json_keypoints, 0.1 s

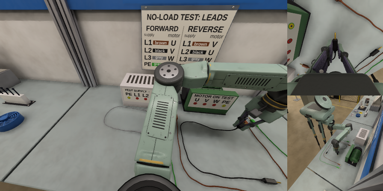R 556 -388 88, 9 3 -100, -86 -50 -9, 13. Base. Head 7 40. Camera 241 10 478, 76 9 -64, 12 -99 0
{"arm": {"points": [545.4, -392.1, 207.9, 570.4, -379.7, 90.0, 541.8, -396.2, 86.9]}, "base": [0.0, 0.0, 0.000], "head": [0.121, 0.693]}

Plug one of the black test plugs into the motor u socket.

{"arm": {"points": [518.2, -338.0, 227.3, 529.5, -324.9, 108.1, 516.8, -340.3, 106.9]}, "base": [0.1, 0.0, 0.000]}
